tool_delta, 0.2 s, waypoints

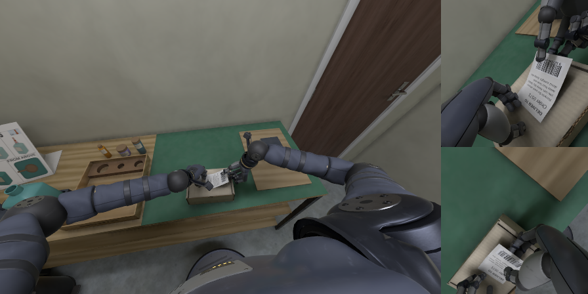R 23 597 346, -84 54 -5, 53 84 10, 20, tips 15 30 124, 24 65 125, 6 64 125, -10 40 66, -21 39 60. L -91 632 331, 6 100 1, -25 3 -97, 24, tips 15 -27 124, 24 -67 125, 6 -66 125, -9 -40 66, -21 -39 59. Base. Camera 726, 0 76 65, 100 0 0

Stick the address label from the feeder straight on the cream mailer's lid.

R502501501500500500495t500503500i500502500m500496500r500500499l500500500 L495503504498500499518t497509501i500497500m500487505r500500500l500500500 B500500500
